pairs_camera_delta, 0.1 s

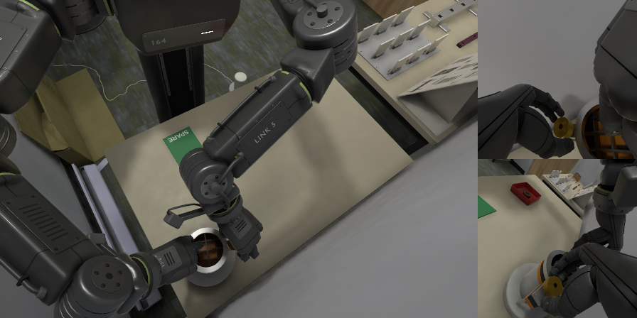R -118 187 513, -10 42 90, 85 -43 30, 30, tips 13 18 104, 20 61 106, 5 61 105, -8 34 55, -18 33 50. L -8 170 534, -10 42 90, -71 -66 23, 31, tips 12 -17 105, 20 -61 105, 5 -61 105, -9 -33 55, -18 -33 50. Base. Camera 722, 10 -42 -90

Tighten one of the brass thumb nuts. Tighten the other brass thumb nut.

R: position x=+0 y=+0 z=+0 rotation rx=+0.0 ry=+0.3 rz=+0.4 grip=-9 thumb thumb_x=+0 thumb_y=+3 thumb_z=+0 index index_x=+0 index_y=-6 index_z=+0 middle middle_x=+0 middle_y=-5 middle_z=+0 ring ring_x=+0 ring_y=+0 ring_z=+0 little little_x=+0 little_y=+0 little_z=+0 | L: position x=+0 y=+0 z=+0 grip=-11 thumb thumb_x=+0 thumb_y=-6 thumb_z=+0 index index_x=+0 index_y=+5 index_z=+0 middle middle_x=+0 middle_y=+5 middle_z=+0 ring ring_x=+0 ring_y=+0 ring_z=-1 little little_x=+0 little_y=+0 little_z=+0 | base forward=+0 left=+0 turn_left=+0.0
